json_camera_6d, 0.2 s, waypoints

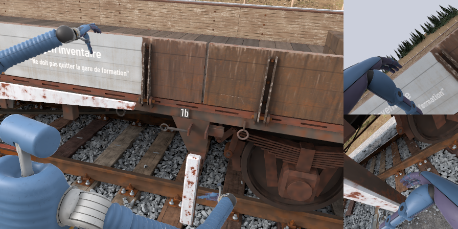R 208 543 1954, -87 13 47, 49 13 86, 116, tips 15 -27 139, 23 111 142, 6 111 142, -10 111 138. L -439 -416 1684, 28 35 89, -22 93 -30, 116, tips 15 27 139, 23 -110 143, 6 -111 142, -10 -112 138. Camera 2069, 5 -91 -41
{"right": {"position": [0.208, 0.543, 1.954], "rotation": [-0.050, -0.982, 0.180, 0.488, 0.134, 0.863], "gripper": 0.116, "thumb": [0.015, -0.027, 0.139], "index": [0.023, 0.111, 0.142], "middle": [0.006, 0.111, 0.142], "ring": [-0.010, 0.111, 0.138]}, "left": {"position": [-0.439, -0.416, 1.684], "rotation": [0.935, 0.113, -0.337, -0.220, 0.929, -0.297], "gripper": 0.116, "thumb": [0.015, 0.027, 0.139], "index": [0.023, -0.110, 0.143], "middle": [0.006, -0.111, 0.142], "ring": [-0.010, -0.112, 0.138]}}

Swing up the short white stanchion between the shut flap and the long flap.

{"right": {"position": [0.201, 0.585, 1.992], "rotation": [-0.107, -0.978, 0.177, 0.488, 0.103, 0.866], "gripper": 0.116, "thumb": [0.015, -0.027, 0.139], "index": [0.024, 0.112, 0.142], "middle": [0.006, 0.111, 0.142], "ring": [-0.010, 0.111, 0.138]}, "left": {"position": [-0.439, -0.416, 1.685], "rotation": [0.935, 0.113, -0.337, -0.220, 0.929, -0.297], "gripper": 0.116, "thumb": [0.015, 0.027, 0.139], "index": [0.023, -0.110, 0.143], "middle": [0.006, -0.111, 0.142], "ring": [-0.011, -0.111, 0.138]}}
